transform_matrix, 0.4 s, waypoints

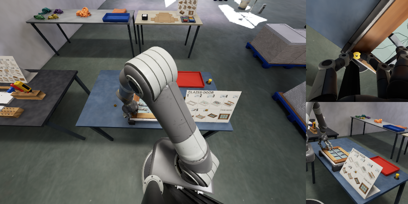R 342 406 920, 0 0 -100, 73 -68 0, 18, tips 0 -22 175, 30 113 166, 0 19 177, -30 113 166. Base. Head 11 57. Camera 9 171 1680, 53 10 -84, 19 -98 0
matrix: 0.685 0.729 0.003 0.342 0.729 -0.685 0.002 0.406 0.004 0.000 -1.000 0.920; gripper: 0.018; thumb: 0.000 -0.022 0.175; index: 0.030 0.113 0.166; middle: 0.000 0.019 0.177; ring: -0.030 0.113 0.166
base: 0.000 0.000 0.000
head: 0.194 0.996

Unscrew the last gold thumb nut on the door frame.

matrix: -0.126 0.992 0.002 0.342 0.992 0.126 0.004 0.406 0.004 0.002 -1.000 0.921; gripper: 0.003; thumb: 0.000 -0.007 0.169; index: 0.030 0.100 0.174; middle: 0.000 -0.004 0.168; ring: -0.030 0.100 0.174
head: 0.193 0.996
